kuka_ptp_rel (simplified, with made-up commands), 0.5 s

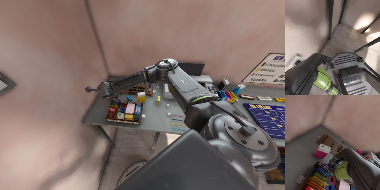R joints 84 25 -102 96 46 -89 117, 544 -115 913, 7 3 -100, 78 -62 3, 0, tips 15 40 124, 24 53 125, 6 52 125, -10 43 56, -22 42 51. L joints -44 12 5 107 42 -56 7, 109 187 631, -40 -54 -74, -85 -8 52, 96, tips 15 12 123, 21 -106 124, 4 -106 125, -13 -107 122, -28 -104 102. Torso joints 450. Base. Head -33 48. Camera 87 -43 1417, 57 -36 -74, -54 -84 0

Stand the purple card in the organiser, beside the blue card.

R: PTP_REL {A1 -0.28, A2 -3.17, A3 -0.26, A4 -4.44, A5 1.71, A6 -1.24, A7 -2.86}
R: GRIP(0.1)
R: SET_thumb({thumb_x -1.1, thumb_y 0.3, thumb_z -0.8})
R: SET_index({index_x 0.0, index_y 1.1, index_z 0.7})
